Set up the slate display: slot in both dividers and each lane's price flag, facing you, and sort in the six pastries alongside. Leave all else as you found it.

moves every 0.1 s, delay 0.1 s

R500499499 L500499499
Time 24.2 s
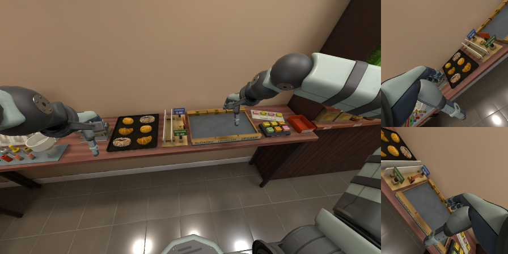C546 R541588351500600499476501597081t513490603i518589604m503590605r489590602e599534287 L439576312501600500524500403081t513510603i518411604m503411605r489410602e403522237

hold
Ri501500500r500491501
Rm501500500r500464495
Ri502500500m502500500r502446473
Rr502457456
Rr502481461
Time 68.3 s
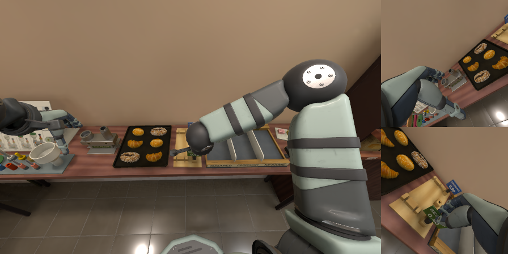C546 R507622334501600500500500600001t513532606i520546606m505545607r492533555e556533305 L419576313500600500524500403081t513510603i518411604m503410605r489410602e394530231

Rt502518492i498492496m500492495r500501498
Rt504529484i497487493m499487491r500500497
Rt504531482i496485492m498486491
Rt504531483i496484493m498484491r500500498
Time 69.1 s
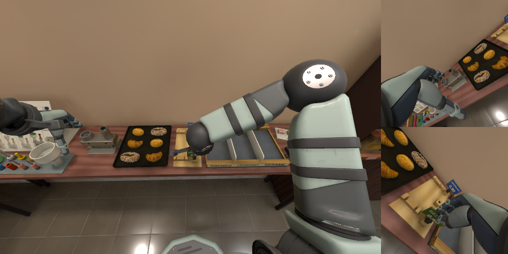C546 R507622334501600500500500600000t513534605i524543605m506545606r492534551e556533305 L419576313500600500524500403081t513510603i518411604m503411605r489410602e394530231

R500492499i493488494m498484490r500501498
R501485499
R501482499
R501483499t506531482i495486493r500501499
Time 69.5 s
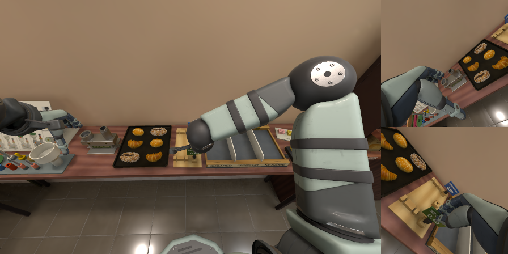C546 R507618334501600500500500600000t513534604i521544605m506545605r492535549e557531304 L419576313500600500524500403081t513510603i518411604m503411605r489410602e394530230

R501489499
hold
hold
Rr500501499
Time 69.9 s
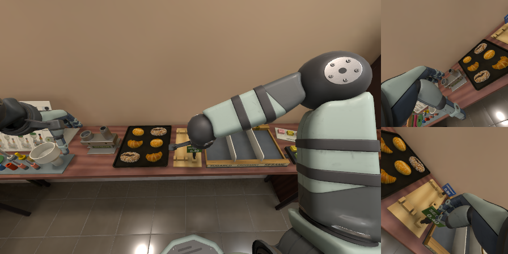C546 R507614334501600500500500600000t513534604i523543605m506545606r492535548e559528302 L419576313500600500524500403081t513510603i518411604m503410605r489410602e394530231

R502500500
R510498504
R521495510501500500500e522505500
R536492518501501499500e539508499
R549490525e551510494
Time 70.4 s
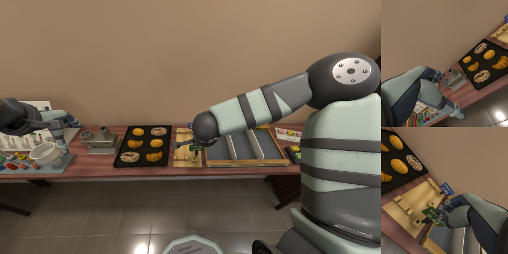C546 R512613336501600500500500600000t513534604i523543605m506545606r492536547e564529302 L419576313500600500524500403081t513510603i518411604m503411605r489410602e395530231

R556489529501501500500i493485492e556513488
R557488530e554516485
R557488529501501499500e548518484
R557488530502501499500
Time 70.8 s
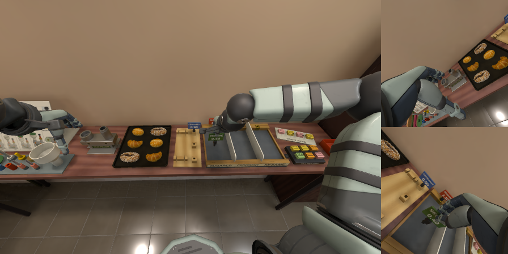C546 R533609348501600501501499600000t513534604i521544605m506545605r492536547e586535297 L419576313500600500524500403081t513510603i518411604m503410605r489410602e394530230

R557489530502501499500
R556490530501501499500
R556493531501501499500
R555497531501501499500
